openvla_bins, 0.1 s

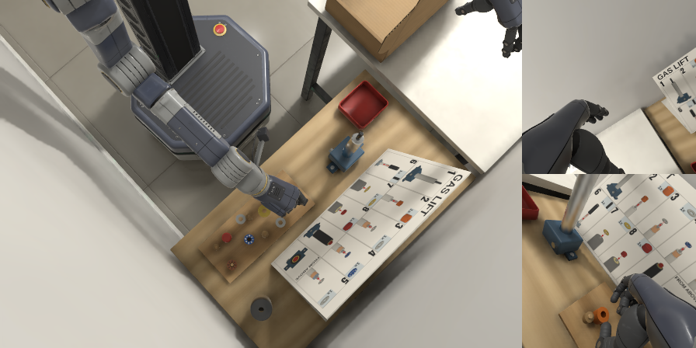R 55 55 1325, 3 19 98, 92 39 -10, 20, tips 16 23 107, 17 72 108, 6 43 74, -10 40 66, -21 39 60. L 419 -269 1006, 0 17 99, -73 -67 12, 96, tips 15 12 123, 21 -106 124, 4 -106 125, -13 -107 122, -28 -104 102. Camera 1351, 0 -17 -98

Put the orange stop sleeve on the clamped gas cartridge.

129 130 133 128 128 126 51 128 128 128 128 128 128 128 128 128 128 128 128 128 128 128 128 128 128 128 128 128 255 128 128 128 128 128 128 128 128 128 128 128 128 128 128 128
